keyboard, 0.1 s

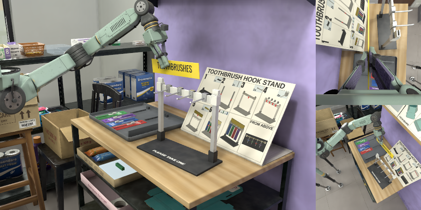R 31 211 1273, 35 88 -31, -76 7 -65, 2. Base. Camera 1350, 0 29 96, 100 0 0

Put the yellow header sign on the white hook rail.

> d5 r7 s22 x2
